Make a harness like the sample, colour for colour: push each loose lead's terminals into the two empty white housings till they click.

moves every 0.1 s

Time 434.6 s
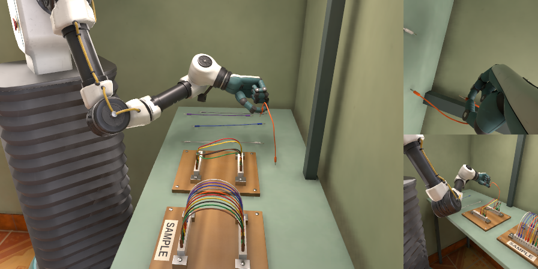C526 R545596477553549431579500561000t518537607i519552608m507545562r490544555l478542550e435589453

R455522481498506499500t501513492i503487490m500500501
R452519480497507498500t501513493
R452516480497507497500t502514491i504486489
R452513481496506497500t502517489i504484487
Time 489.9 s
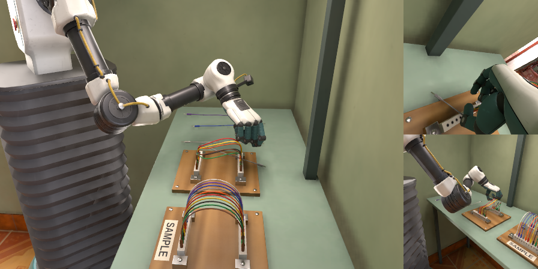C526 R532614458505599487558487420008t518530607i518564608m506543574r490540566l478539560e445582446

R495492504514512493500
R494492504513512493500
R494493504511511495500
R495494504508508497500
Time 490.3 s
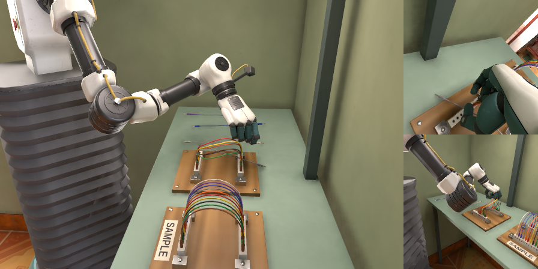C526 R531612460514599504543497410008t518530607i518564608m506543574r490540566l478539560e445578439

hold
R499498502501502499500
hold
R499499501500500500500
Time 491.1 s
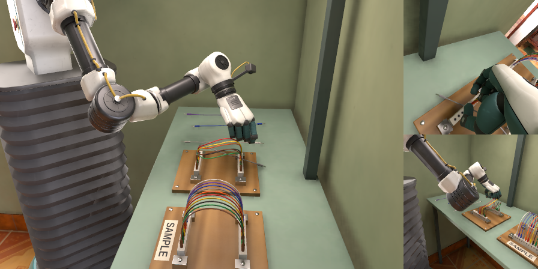C526 R531612460514599506539500408008t518530607i518564608m506543574r490540566l478539560e446577439

R527513492494500512500
R525516497494499515500
R520516503496498517500
R514515509497496517500
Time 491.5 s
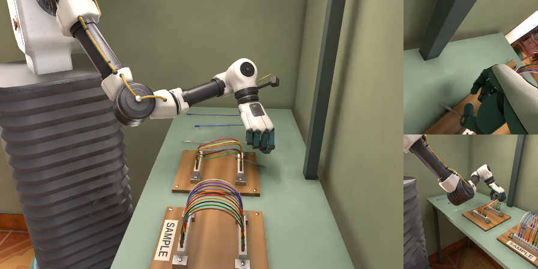C526 R540617457497600500540501408008t518530607i518564608m506543574r490540566l478539560e457580456

R508515511498496514500
R503516510499496510500
R499518506499498505500
R496519503500499503500
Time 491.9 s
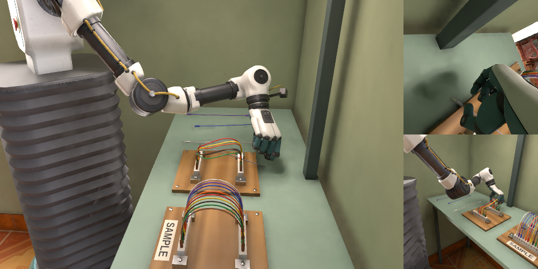C526 R543624461479598497544507410008t518530607i518564608m506543574r490540566l478539560e462580468

R495518501
R495514500
R496510500
R497506500
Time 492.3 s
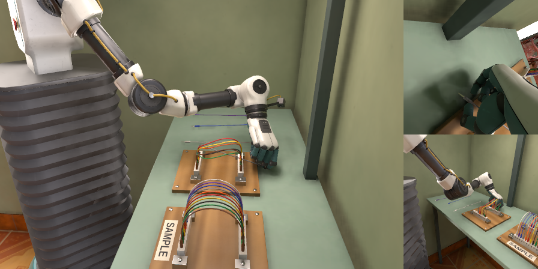C526 R541632461477597497544508410008t518530607i518564608m506543574r490540566l478539560e461582470

R498502500
hold
hold
Rt500504500i500495500
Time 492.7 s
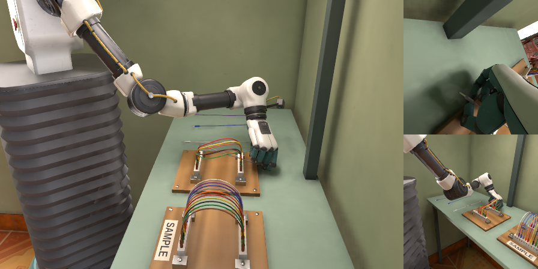C526 R541633461477597497544508410008t517530606i518564608m506543574r490540566l478539560e461582470

hold
Ri500495500
Rt500502501i500495500
Ri501495500
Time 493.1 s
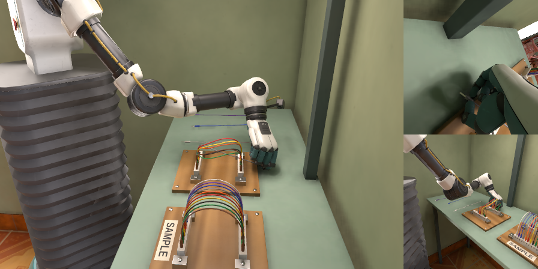C526 R541633461477597497544508410001t517535606i518558608m506543574r490540566l478539560e461582470

Rt500502501i501495500
Rt500502500i501494499
Rt500503500
hold
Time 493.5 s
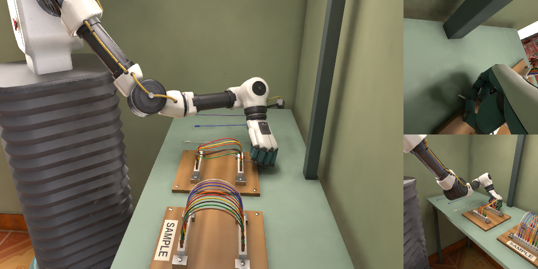C526 R541633461477597497544508410000t517537606i519553608m506543574r490540566l478539560e461582470

Rt501503498i501496497
Rt502512493i503487491m500500498r500500498l501501498
Rt503520486i504480484m501500497r500500497
Rt503522485i505479483r500500497l501500497
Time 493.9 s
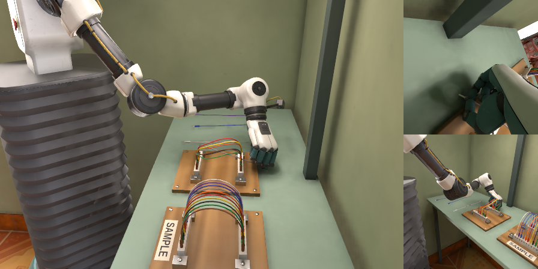C526 R541633461477597497544508410000t518538605i519552608m506543571r490540564l479540558e461582470

R499495500t503523484i505478482m500500497r500500497l501500497
R499492500m500500497r500500497
R499488500m500500497r500500497l500500498
R499486501m500500497r500500497l500500498
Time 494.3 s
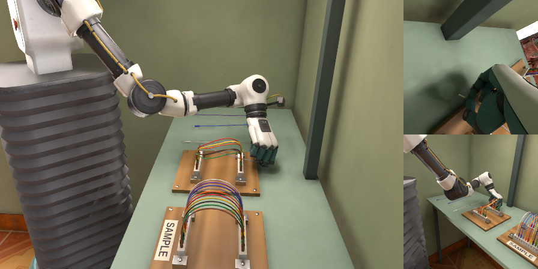C526 R541631461477597497544508410000t518538606i519552608m507543568r490540561l479540555e461582469

R499489501
Rm500500497r500501497l500501498
hold
hold
Rm500501498r499501499l500501499
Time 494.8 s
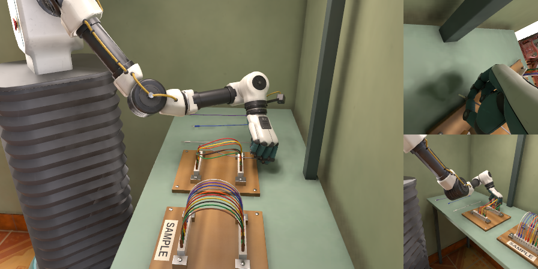C526 R541629461477597497544508410000t518538606i519552608m507543564r490541557l479541552e461581468

R498497500499499500500
R498491500498497500500
R498485501497495500500m500501499r500502499l500501499
R497483501494493501500
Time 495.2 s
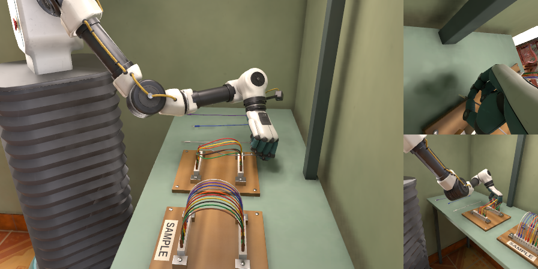C526 R541625461477597493548505413000t518538606i519552608m507545563r490543556l478542551e460581468

R496484501491490501500
R495487501489487502500
R495489501488486503500
R495489502488486503500
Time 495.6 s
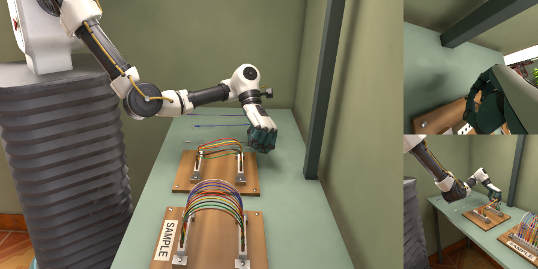C526 R539621461477594474563494423000t518538606i519552608m507545562r490543556l478542551e458584469

R494489503487486503500
R493489503486486504500
R493488503486486504500
R493487503486487504500
